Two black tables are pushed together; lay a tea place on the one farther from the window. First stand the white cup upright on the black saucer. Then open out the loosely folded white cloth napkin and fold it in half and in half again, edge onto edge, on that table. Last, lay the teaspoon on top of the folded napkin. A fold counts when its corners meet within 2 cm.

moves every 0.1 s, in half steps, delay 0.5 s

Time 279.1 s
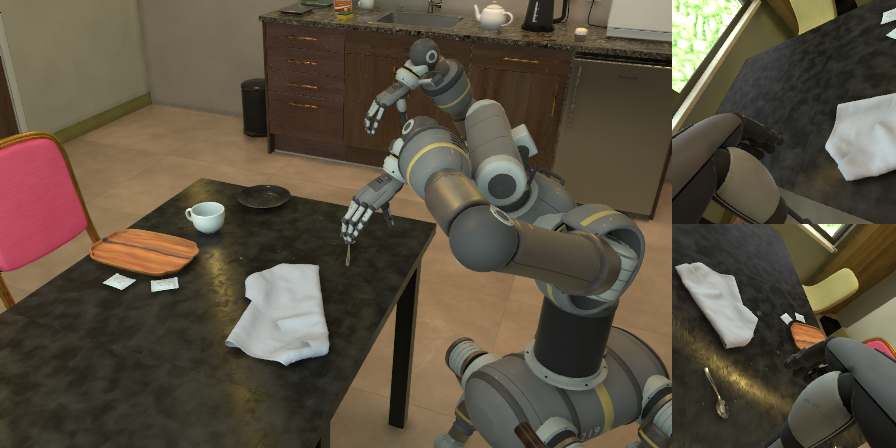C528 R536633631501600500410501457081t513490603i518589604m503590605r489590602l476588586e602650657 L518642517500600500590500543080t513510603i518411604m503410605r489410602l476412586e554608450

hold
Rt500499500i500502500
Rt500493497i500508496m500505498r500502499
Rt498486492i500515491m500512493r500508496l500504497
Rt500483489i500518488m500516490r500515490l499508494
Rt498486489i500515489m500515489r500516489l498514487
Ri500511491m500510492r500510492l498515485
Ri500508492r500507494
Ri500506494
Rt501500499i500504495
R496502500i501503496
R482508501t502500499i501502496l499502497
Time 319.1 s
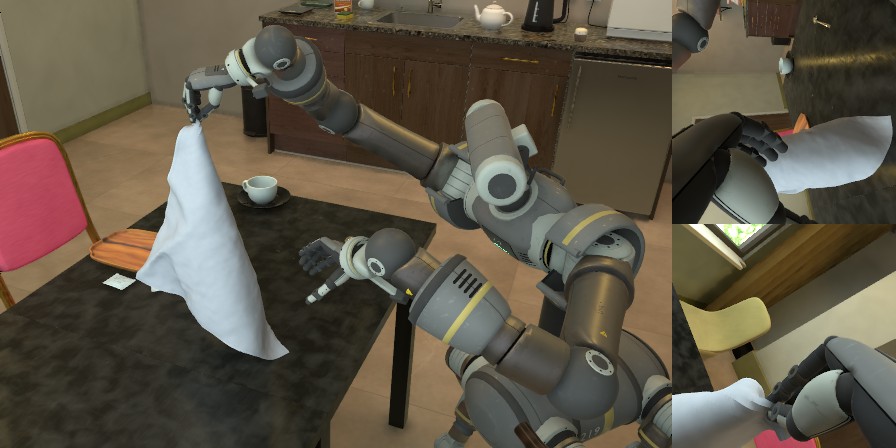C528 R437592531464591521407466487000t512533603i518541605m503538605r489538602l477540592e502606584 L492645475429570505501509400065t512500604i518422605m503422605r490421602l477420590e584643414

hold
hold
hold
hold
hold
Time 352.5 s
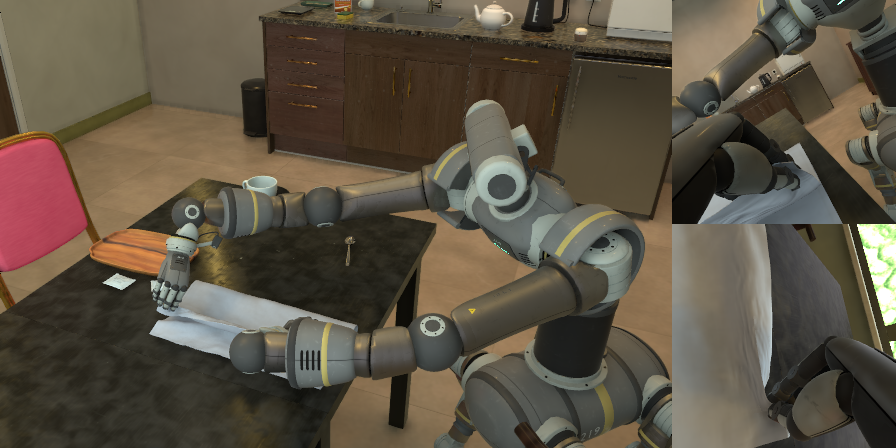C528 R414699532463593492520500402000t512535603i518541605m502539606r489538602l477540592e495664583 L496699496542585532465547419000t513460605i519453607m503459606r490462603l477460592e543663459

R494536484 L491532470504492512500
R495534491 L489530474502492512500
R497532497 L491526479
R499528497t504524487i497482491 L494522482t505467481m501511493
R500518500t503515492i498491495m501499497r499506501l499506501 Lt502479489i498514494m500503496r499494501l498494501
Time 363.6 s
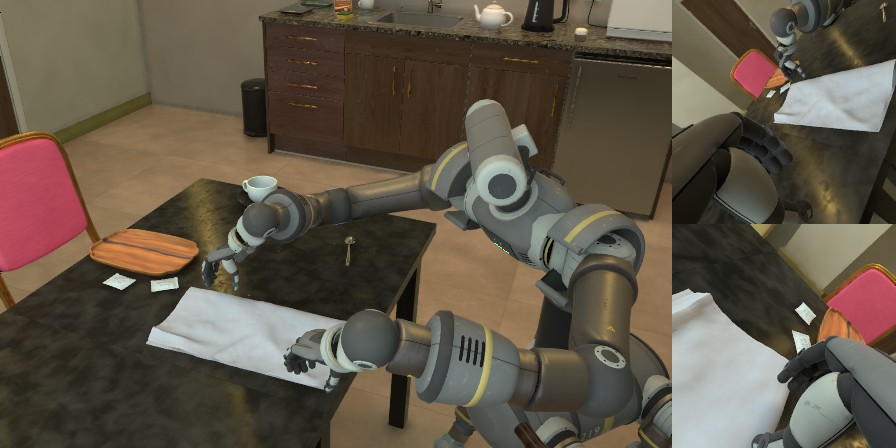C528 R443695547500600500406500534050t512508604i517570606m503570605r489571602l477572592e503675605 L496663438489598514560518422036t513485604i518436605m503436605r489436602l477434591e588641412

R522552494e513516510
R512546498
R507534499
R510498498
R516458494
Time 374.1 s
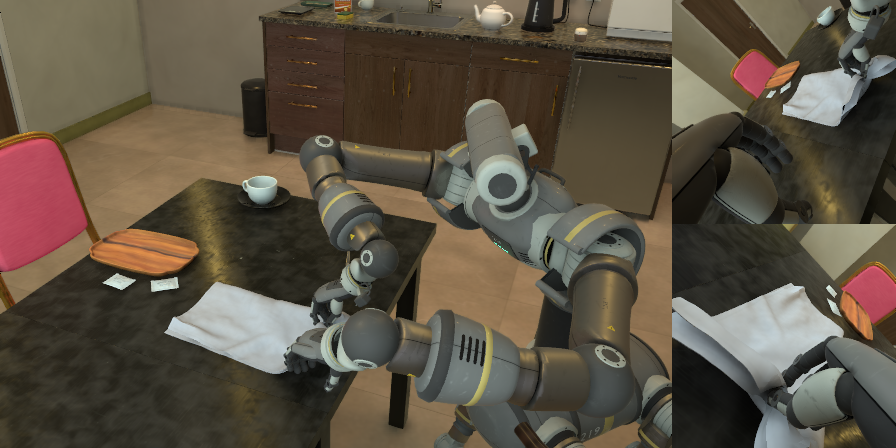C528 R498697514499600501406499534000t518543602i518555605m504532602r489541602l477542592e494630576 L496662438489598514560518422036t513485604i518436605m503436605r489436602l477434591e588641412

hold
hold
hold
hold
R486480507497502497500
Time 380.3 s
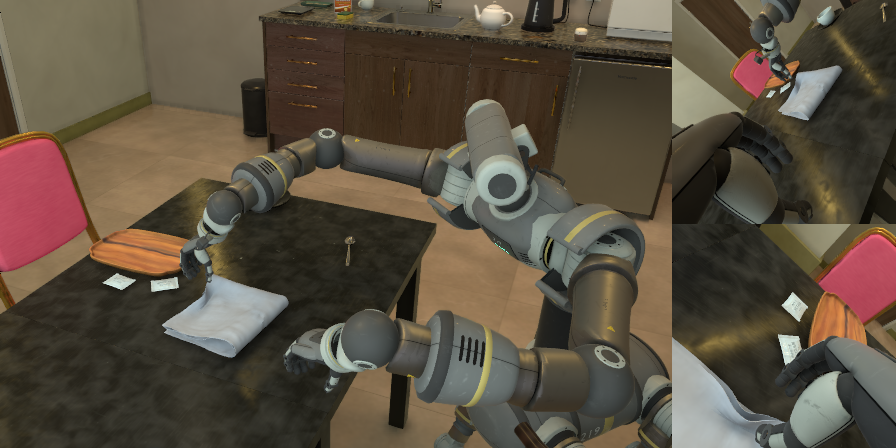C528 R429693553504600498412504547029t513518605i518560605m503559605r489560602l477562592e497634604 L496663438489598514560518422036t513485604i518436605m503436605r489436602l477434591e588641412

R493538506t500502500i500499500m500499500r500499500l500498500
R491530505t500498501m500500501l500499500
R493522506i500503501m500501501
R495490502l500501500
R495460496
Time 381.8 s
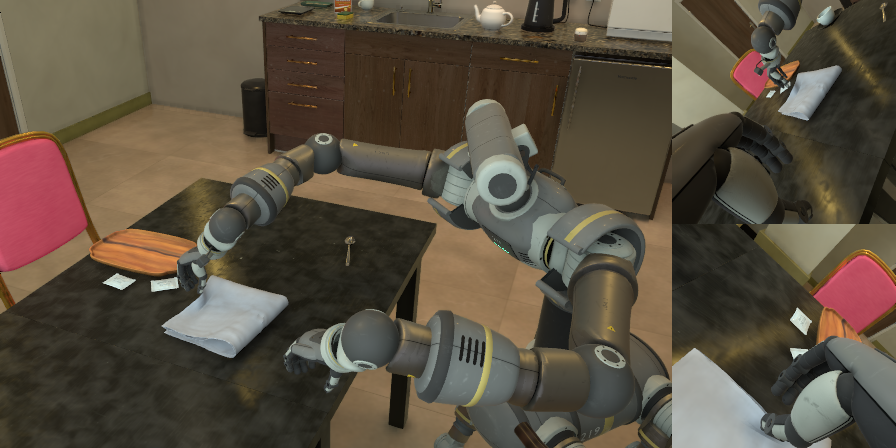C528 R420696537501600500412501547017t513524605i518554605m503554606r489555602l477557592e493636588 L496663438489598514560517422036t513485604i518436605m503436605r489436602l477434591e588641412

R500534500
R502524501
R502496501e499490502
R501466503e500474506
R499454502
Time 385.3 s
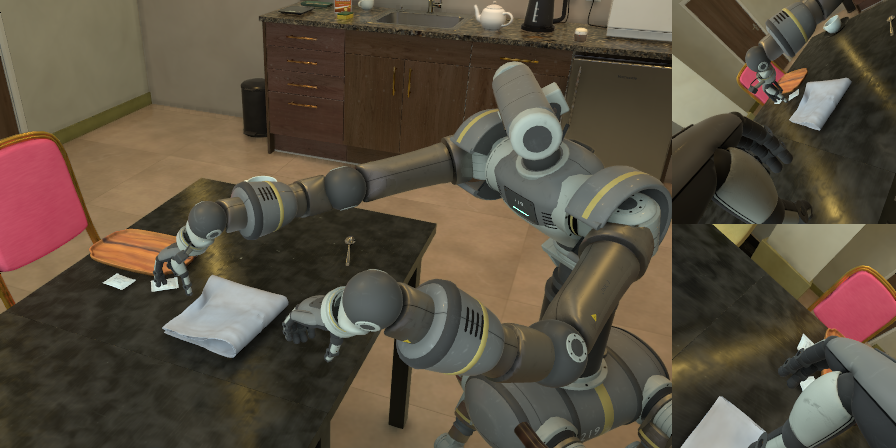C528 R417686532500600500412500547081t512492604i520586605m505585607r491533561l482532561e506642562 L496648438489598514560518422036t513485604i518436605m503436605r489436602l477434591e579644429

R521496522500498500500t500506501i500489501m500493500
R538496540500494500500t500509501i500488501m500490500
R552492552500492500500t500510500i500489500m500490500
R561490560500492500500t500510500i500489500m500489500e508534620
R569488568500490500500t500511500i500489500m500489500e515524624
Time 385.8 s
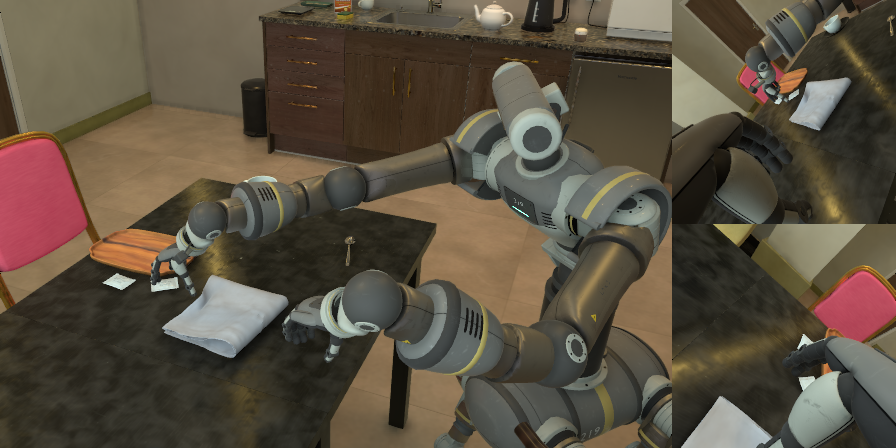C528 R418685533500600500412500547081t512491604i520584605m505588605r491533556l482533551e506643564 L496648438489598514560518422036t513485604i518436605m503436605r489436602l477434591e579644429

R577488576502490501500t500511500i500489500m500489500e526516624
R580488579500490500500t500511500i500495500m500489500
R582488580501488498500t500511500i500495500m500490500
R580490579501488498500t500503500m500495500
R580492579500488500500t500503500i500497500m500497500
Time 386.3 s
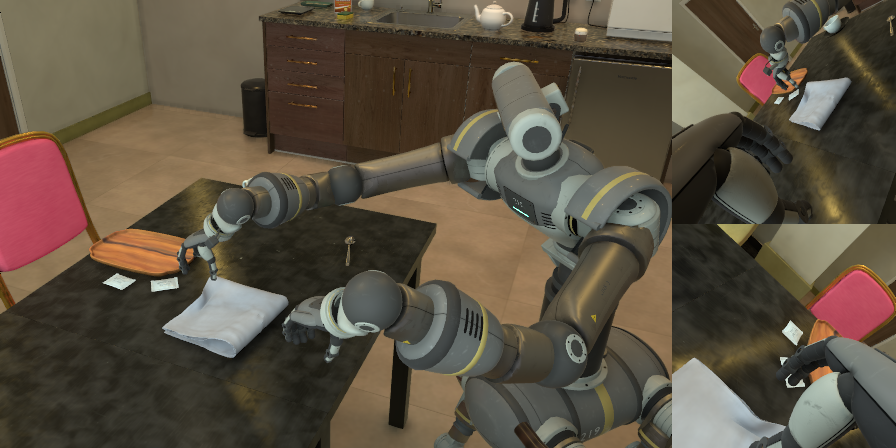C528 R434683549499600500408499540048t512507605i520566605m505571605r491534556l482533550e507654595 L496648438489598514560518422036t513485604i518436605m503436605r489436602l477434591e579644429

R582496578500488500500t501503500m500498500e560462610
R583498576501490498500t501513497i499494499m500493498r500500498l501500498e567446604
R582504573499490497500t500502500i500499500m500499500r501500500l501500500
R585508572498488499500i500501500r500500501
R587512571500488500500m500503501r500500501
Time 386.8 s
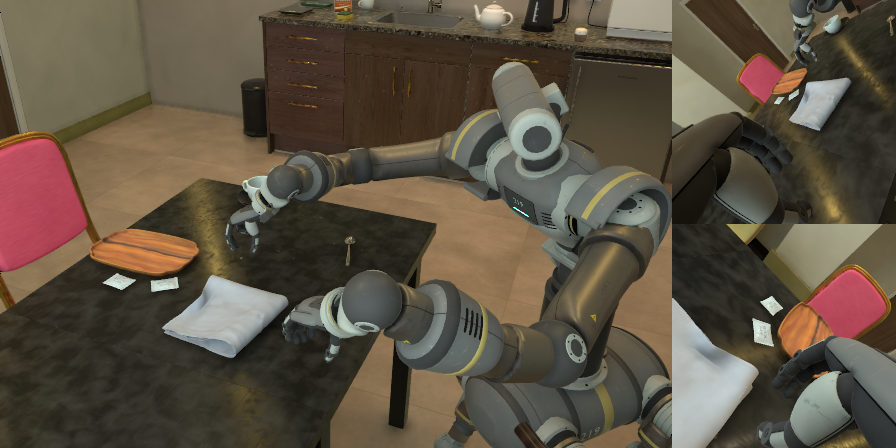C528 R457680571498600501405498530029t512518605i520559605m505560605r491534556l482533550e520653627 L496648438489598514560518422036t513485604i518436605m503436605r489436602l477434591e579644429

R586514569501488498500
R586516569501488498500
R586516569500488500500e592380523
R586520569500490500500
R583528565498492499500
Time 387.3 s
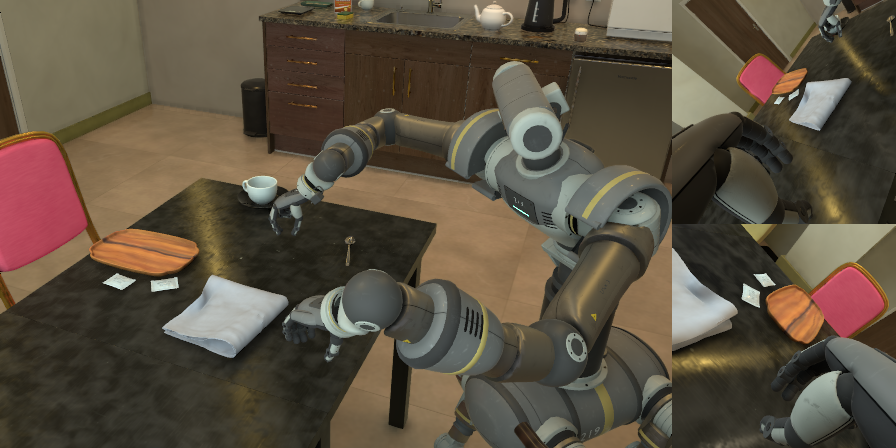C528 R480682591498600501402498519025t512521605i520558605m505558605r492534556l483533550e542632653 L496648438489598514560518422036t513485604i518436605m503436605r489436602l477434591e579643429

R573542554
R558554542501498498500
R537554526
R521544513
R509526504500500500500
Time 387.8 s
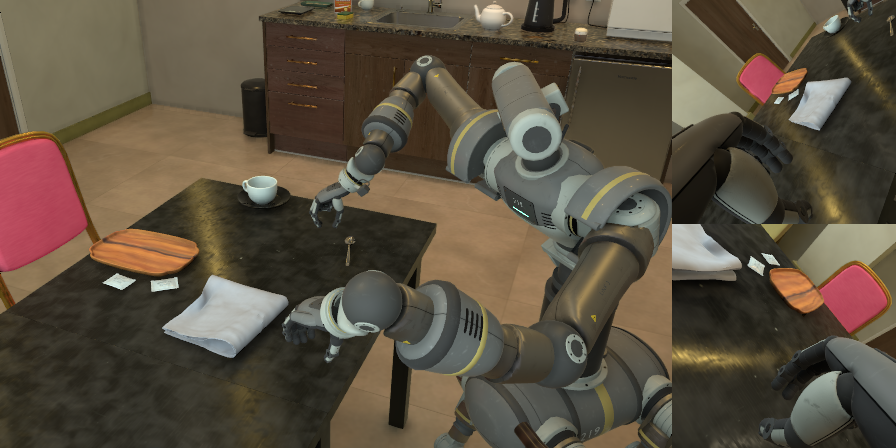C528 R504689609498600500401498510026t512520605i520558605m505559605r492534556l483533550e566601659 L496648438489598514560518422036t513485604i518436605m503436605r489436602l477434591e579644429

hold
R500500500
hold
R500502500t500501500i500499500m500499500
R499516502
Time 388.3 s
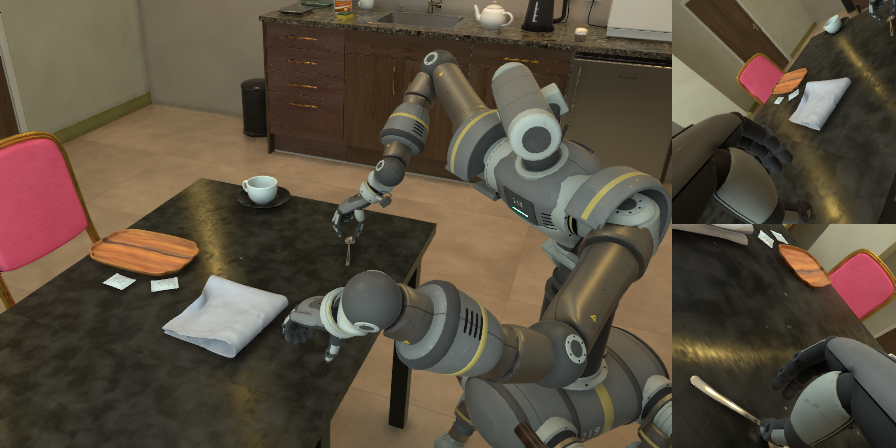C528 R512700614498600500400498509026t512520605i520558605m505559605r492534556l483533550e569603660 L496648438489598514560518422036t513485604i518436605m503436605r489436602l477434591e579644429

R498530504
R498534504
R499530502
R500526500
R500522500
R500514500
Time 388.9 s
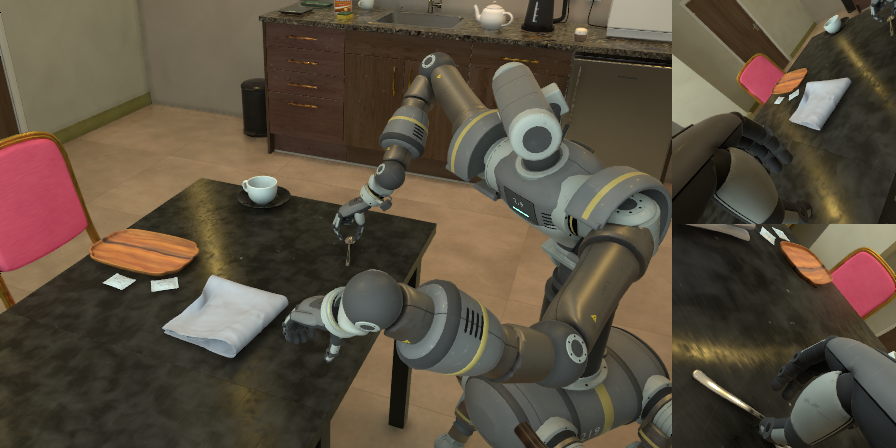C528 R511704614498600500400498509024t512521605i520558605m505558605r492534556l483533550e567605661 L496648438489598514560518422036t513485604i518436605m503436605r489436602l477434591e579644429

hold
R500500500
Rt500502500m500498500
Rt500505500i500496500m500495500
Rt500505500m500495500
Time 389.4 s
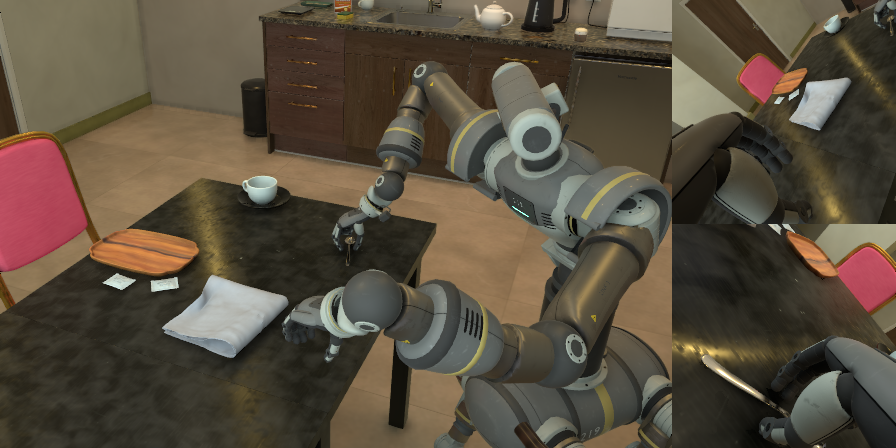C528 R511710614498600501400498509024t512521605i520558605m505558605r492534556l483533550e563610661 L496648438489598514560518422036t513485604i518436605m503436605r489436602l477434591e579644429

Rt500505500i500496500m500495500
Rt500505500i500496500m500495500
Rt500505500i500496500m500495500
Rt500505500i500496500m500495500
Rt500505500i500496500m500495500
Rt500505500i500496500m500494500
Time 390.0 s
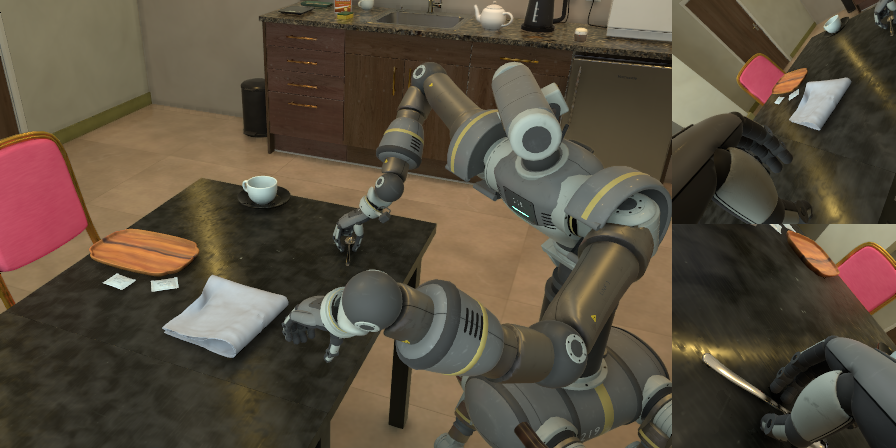C528 R511710614498600501400498509014t513526605i520554605m505552605r492534556l483533550e563610661 L496648438489598514560518422036t513485604i518436605m503436605r489436602l477434591e579644429

Rt500503499i500495500
Rt500500499i500495500
Rt500501499i500496500
Rt500507498i499499499m500497498r500500499l500500499
Rt501511497i499498498m500495497r500500497l500500498
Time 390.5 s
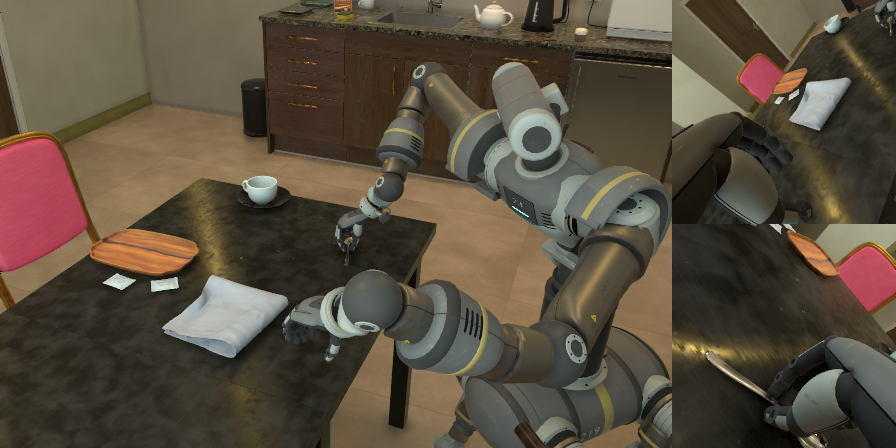C528 R511710615498600501400498509002t513533605i520548605m505545606r492534556l483533550e563610661 L496648438489598514560518422036t513485604i518436605m503436605r489436602l477434591e579644429

hold
Rm499496498r500500497l500500498
Rl500500498
Rr500500498
Rr500500498l501500498
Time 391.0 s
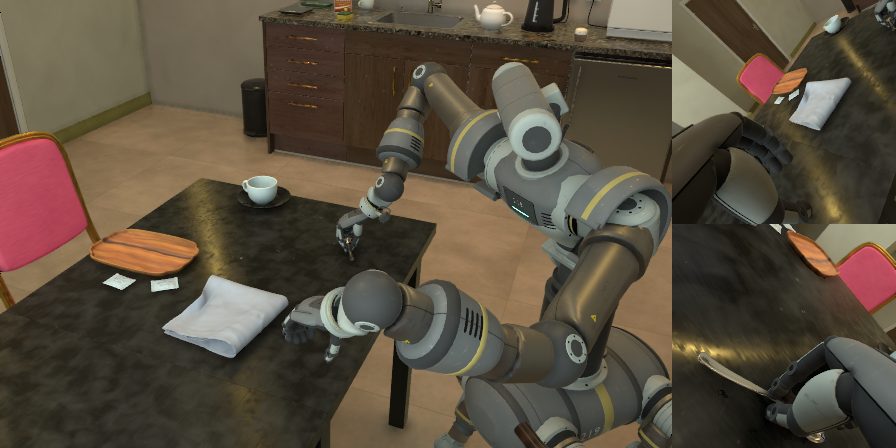C528 R511710615498600501400498509000t513535604i520544605m505542605r492534555l482533550e563610661 L496648438489598514560518422036t513485604i518436605m503436605r489436602l477434591e579644429

Rr500500498
Rr500500498l500500498
Rr500501498
Rl500500498
Rl500501499
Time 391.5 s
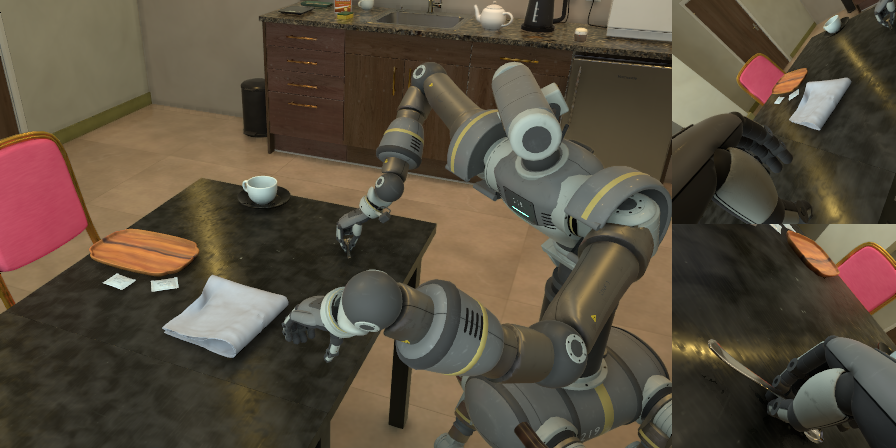C528 R511710614498600501400498509000t513538604i520545605m505542605r492534551l482533547e563610661 L496648438489598514560518422036t513485604i518436605m503436605r489436602l477434591e579644429

Rr499501499l500501499
hold
R500498500l500501499
R500490500r500501499
R498480499
R493470495500496500500
R485464489500494500500
R476458484500490500500
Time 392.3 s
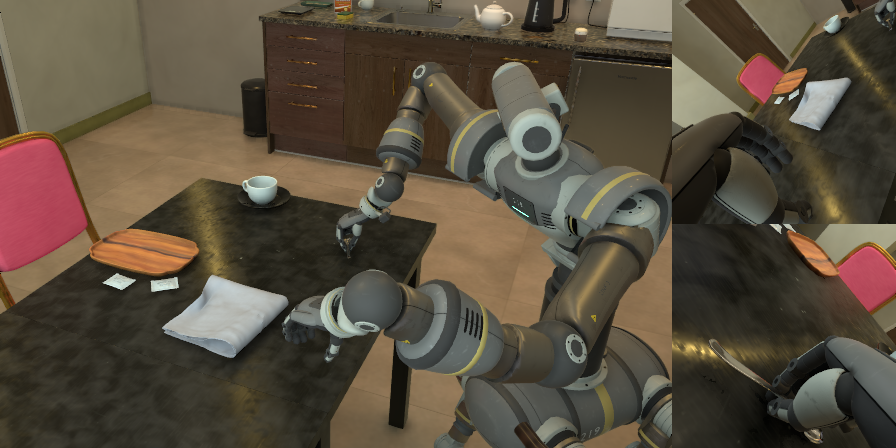C528 R511710615498600501400498509000t513538604i520545605m505542605r491535548l482535543e563610661 L496648438489598514560518422036t513485604i518436605m503436605r489436602l477434591e579644429

R471452481500488500500
R475458483500490500500
R482470486497492501500
R490484494
R496494498500498500500
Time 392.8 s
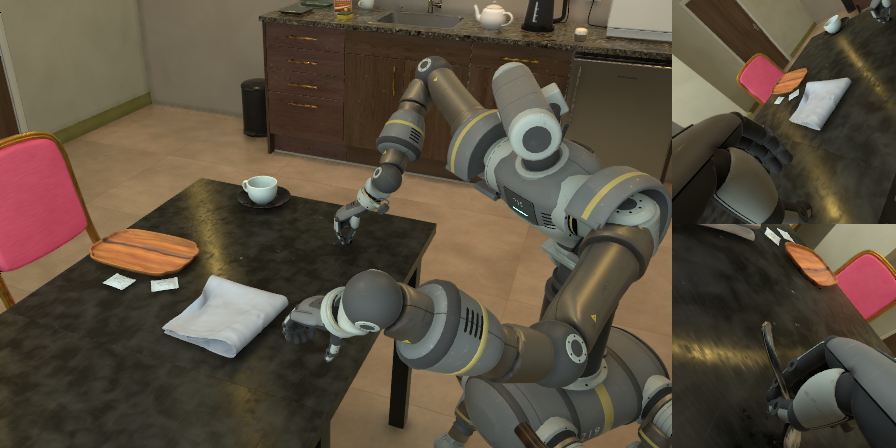C528 R508701612498600501400498504000t513538604i520545605m505542605r491536547l482535543e566605660 L496648438489598514560518422036t513485604i518436605m503436605r489436602l477434591e579644429

hold
hold
R497510497500508500500
R498522490500516500500
R495530485500522500500
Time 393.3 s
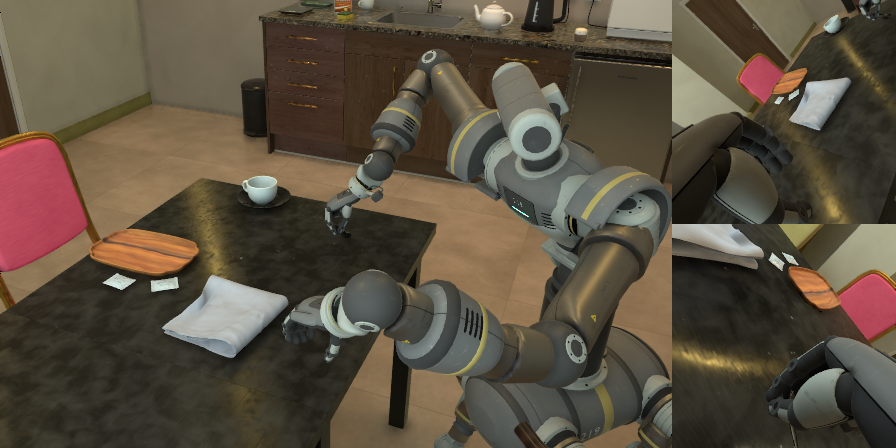C528 R504694609498600500400498498000t513538604i520545605m505542605r491536547l482535543e566601659 L496648438489598514560518422036t513485604i518436605m503436605r489436602l477434591e579644429

R496534483502524501500
R495534485502522501500
R496532488500518500500
R497528492500514500500t500503499i499499500m500497499
R498528495500512500500t500502499m500498499r500500501l500499501
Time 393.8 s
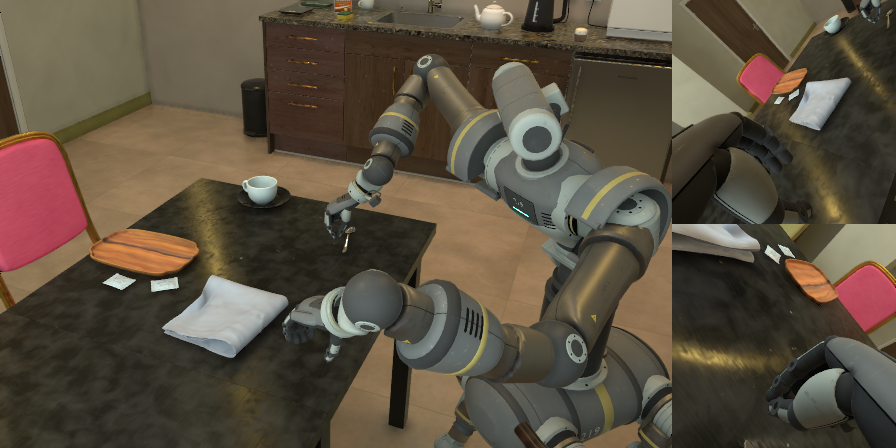C528 R503698608498600500400498509000t513538604i520545605m505542605r491536547l482535543e562608660 L496648438489598514560518422036t513485604i518436605m503436605r489436602l477434591e579644429

R498526495500510500500r500499502l501499502
R499524493500508500500i500499499l500500501
R500514496t500499500i500502500m500502500r500499503l500500501
R500504500500502500500t499491500i501508500m500510500r500499504l501498503
Rt499485501i501511501m500515500l501499505
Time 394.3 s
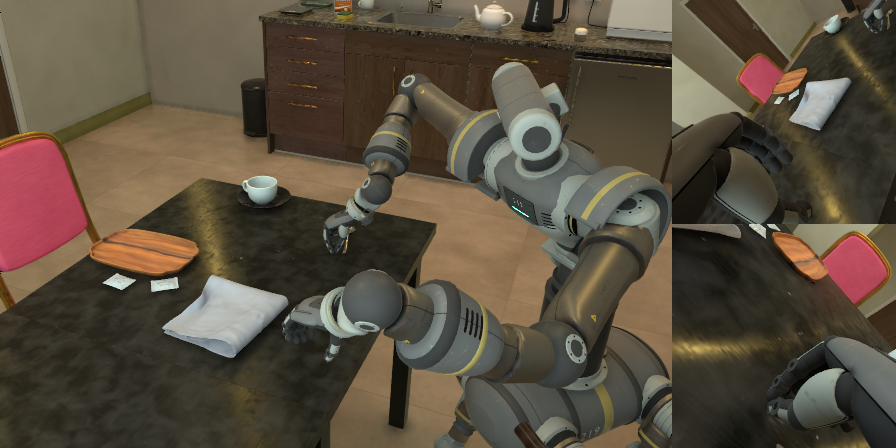C528 R502707604498600501403498526000t513537604i519545605m505542605r492536547l482535543e553619659 L496648438489598514560518422036t513485604i518436605m503436605r489436602l477434591e579644429

Ri500510500l500499503
Rt500492500r500500502
Rt500495500l500500502
Rr500500502
Rr500500502
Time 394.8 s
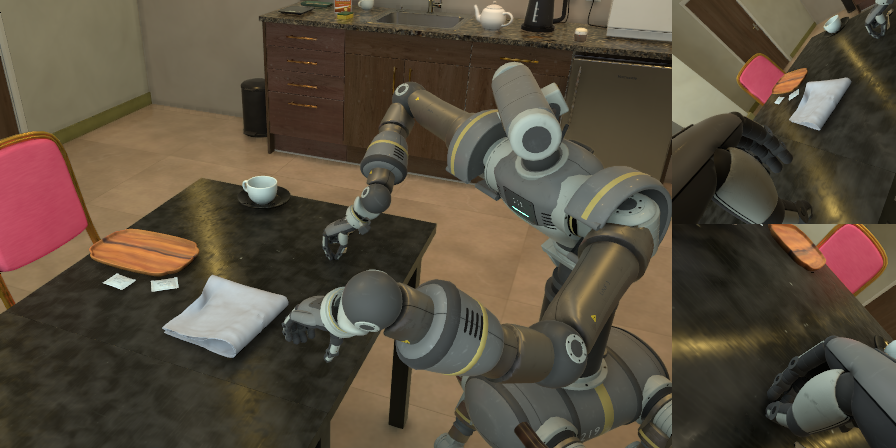C528 R502710604498600501404498529010t513529604i520552605m505551605r492534552l482533547e551623658 L496648438489598514560518422036t513485604i518436605m503436605r489436602l477434591e579644429

hold
hold
hold
hold
Rt501500500
R501496503
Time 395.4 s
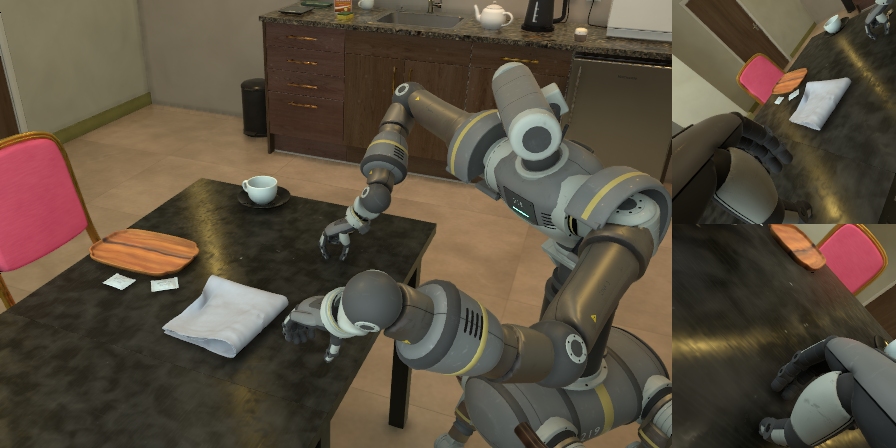C528 R502710604498600501404498529024t512521604i520558605m505557605r492534556l482533550e551623658 L496648438489598514560518422036t513485604i518436605m503436605r489436602l477434591e579644429

R504480512
R507466525
R513468542
R516480554t499500500e550446510
R516490554
R514494545
R507498525
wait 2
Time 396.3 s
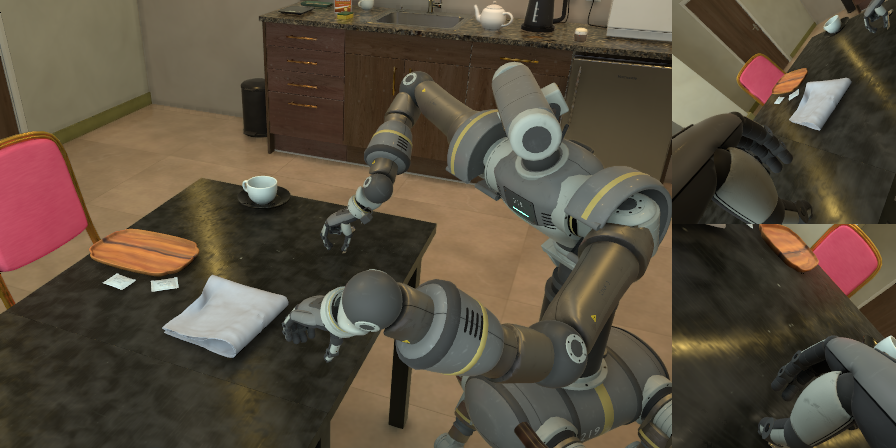C528 R505704613498600501404498529024t513521604i520558605m505557605r492534556l482533550e560611660 L496648438489598514560518422036t513485604i518436605m503436605r489436602l477434591e579644429

R500500500
R502500501t500501500m500499500
R504504506500494500500t501504499i500499500m500498499
R507508514500486500500t501509498i500497499m500496498r500500498l500500499
R511510520501482498500t500501500i500501500m501500500r500499500l501500500
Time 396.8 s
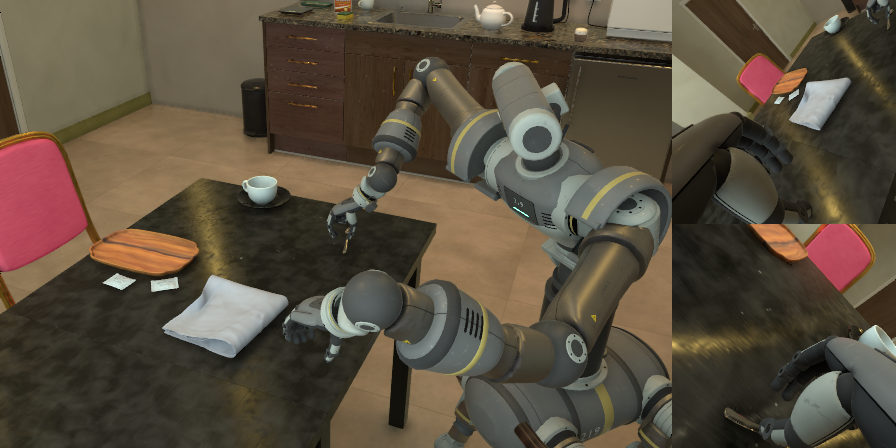C528 R507703619498600501404498529024t512521604i520558605m505557605r492534556l482533550e564607660 L496648438489598514560518422036t513485604i518436605m503436605r489436602l477434591e579644429

R514512523499480497500t500497501i500500501m500502501r500500501
R512516518498484499500m500502501r500500501l500500501
R507520509500490500500i500499500
R501522503
R499522502
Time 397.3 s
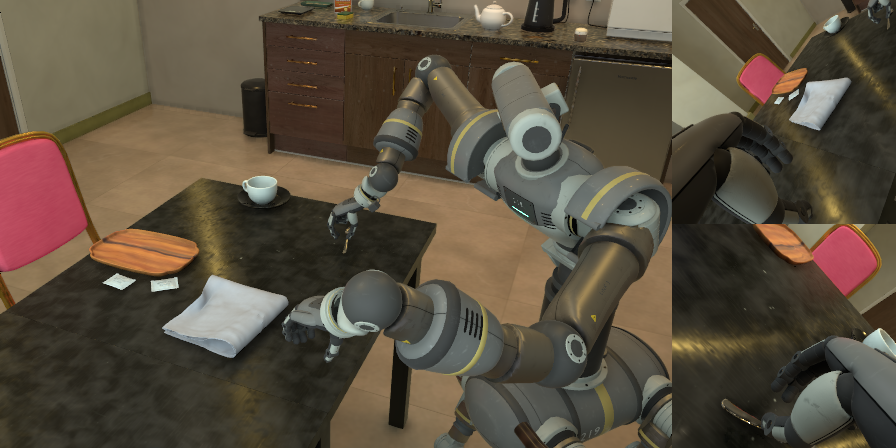C528 R509705622499600501402499518018t513525604i520557605m505555605r492533555l482533550e566604660 L496648438489598514560518422036t513485604i518436605m503436605r489436602l477434591e579644429

R500512500
R500504500
hold
Rt500502500i500499500m500498500
Rt500505500i500496500m500495500
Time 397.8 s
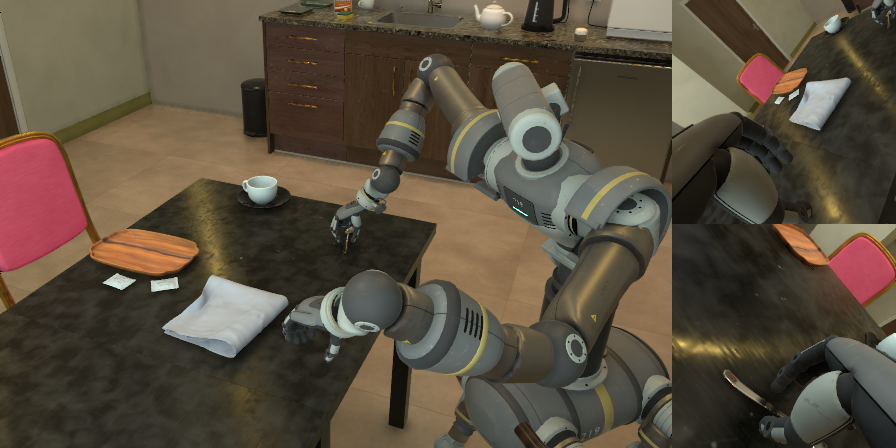C528 R510710624499600500401499512022t513522605i520556605m505557605r492534556l482533550e566606661 L496648438489598514560518422036t513485604i518436605m503436605r489436602l477434591e579644429

R500500500
Rt500506500i500496500m500495500
Rt500505500i500496500m500495500
Rt500506500i500496500m500495500
Rt500506500i500495500m500495500
Rt500506500i500495500m500495500
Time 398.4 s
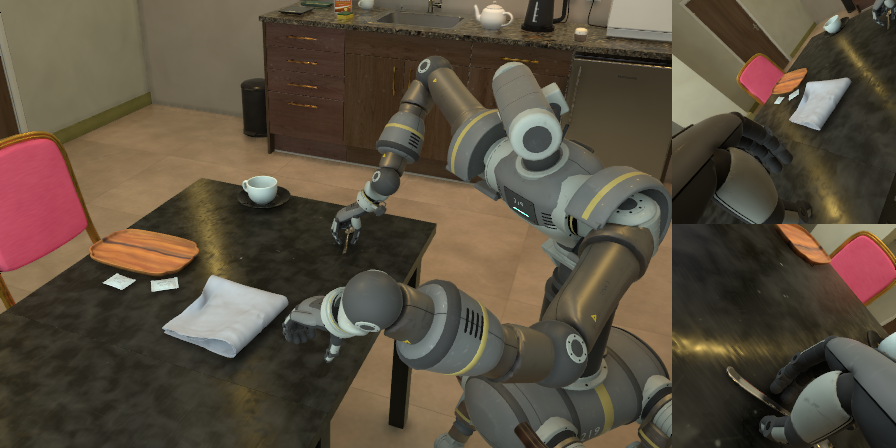C528 R510710624499600500401499512016t513524605i520553605m505553605r492534556l482533550e566606661 L496648438489598514560518422036t513485604i518436605m503436605r489436602l477434591e579644429

Rt500504499i500495500m500499500
Rt500506498i500499499m500498499
Rt501511496i499497498m500496497r500500499l500500499
Rt501517494i499494497m499493496r500500497l501500498
Rt502517494m499492496
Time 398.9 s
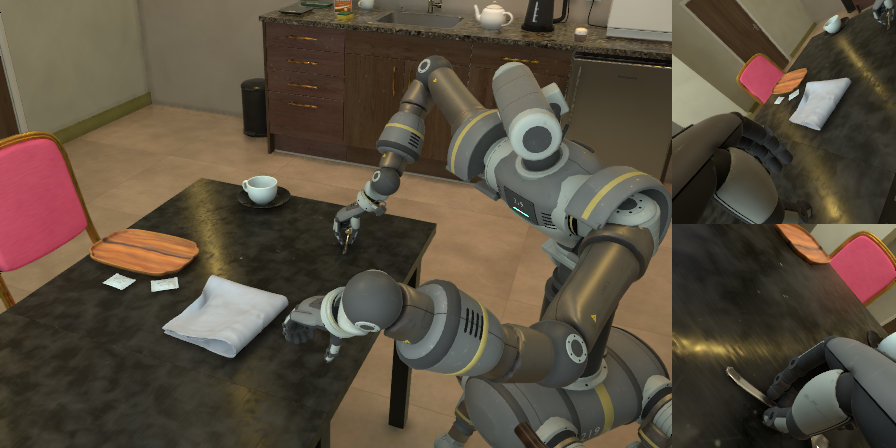C528 R510710624499600500401499512004t513530606i520547606m505546606r492534556l482533550e566606661 L496648438489598514560518422036t513485604i518436605m503436605r489436602l477434591e579644429

Rt501512495i499495498r500500497l501500498
Rl500500498
Rr500500498l500500498
Rr500500498l500500498
Rr500500498
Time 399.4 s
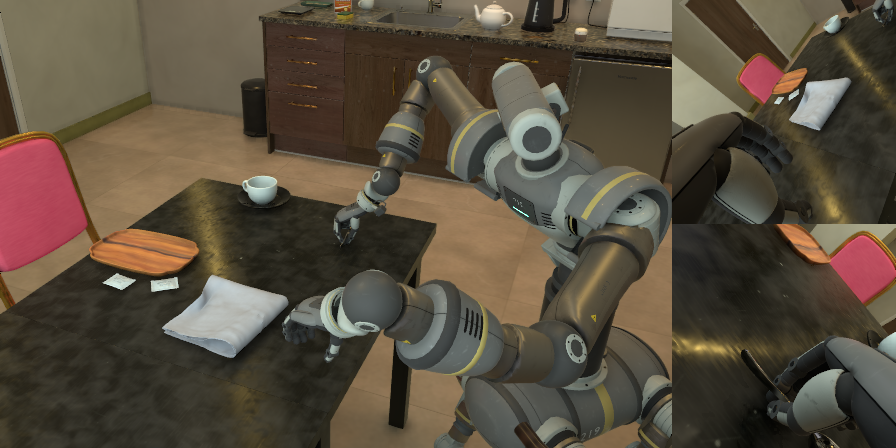C528 R510710624499600500401499512000t513538603i520544604m505543604r492534553l482533549e566606661 L496648438489598514560518422036t513485604i518436605m503436605r489436602l477434591e579644429

Rr500500498l500501498
Rr500501498
Rl500501498
Rr500501499
Rr500501499
Rl500501499
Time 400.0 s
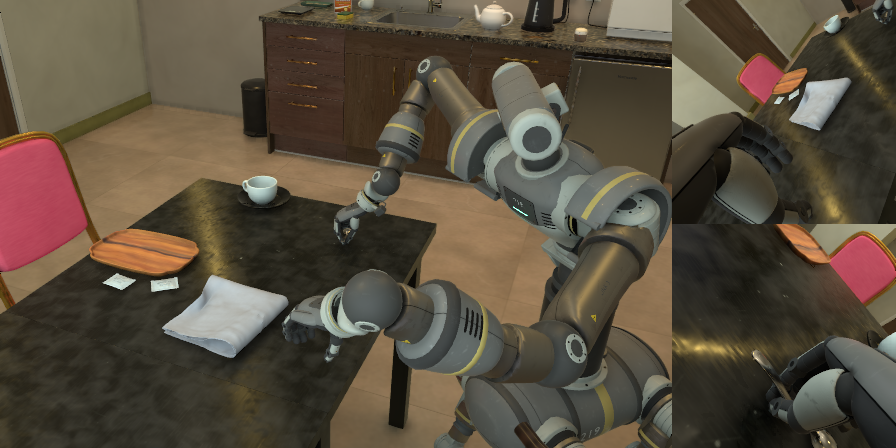C528 R510710624499600500401499512000t513539603i520545604m505542604r492534549l482534545e566606661 L496648438489598514560518422036t513485604i518436605m503436605r489436602l477434591e579644429

hold
Rt501509496m500496498
Rt500502498i499500499m500501499r500500501l500500501
Rt500491501i501507501m500509501r500500503l501498504
Rt499484502i501512501m500514502r500499507l501498506
Rt499484502i500511501m500512502l500499503
Rl500500501
Rr500500502l500500501
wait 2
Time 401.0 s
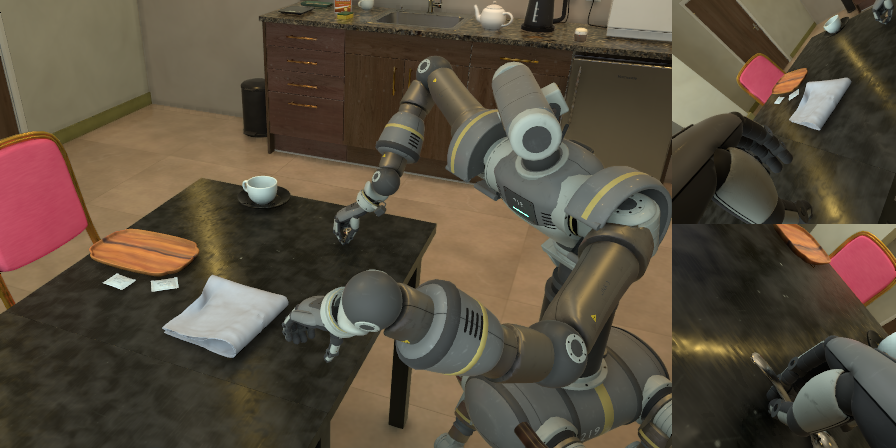C528 R510710624499600500401499512007t513531603i520551605m505551605r492534551l482533547e566606661 L496648438489598514560518422036t513485604i518436605m503436605r489436602l477434591e579644429

Rl500500501
hold
hold
R498498499l500500501
R498488490
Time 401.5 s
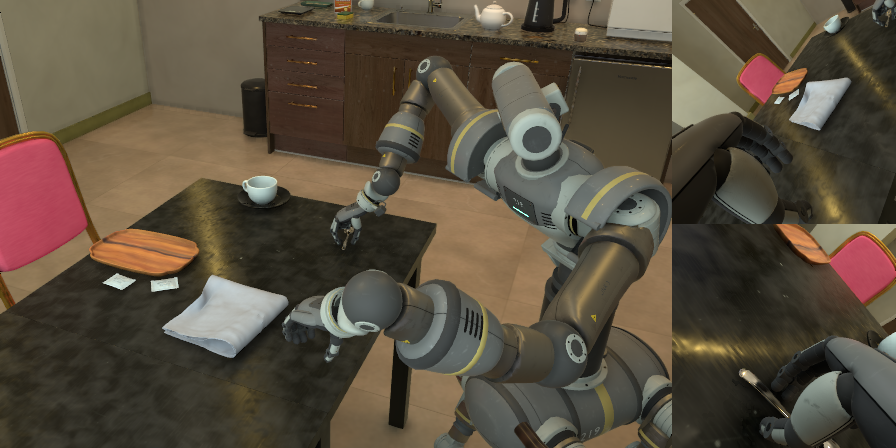C528 R510710624499600500401499512024t512521604i520558605m505557606r492534555l482533549e566606661 L496648438489598514560518422036t513485604i518436605m503436605r489436602l477434591e579644429

R499476482
R500472480
R499476482
R498486488
hold
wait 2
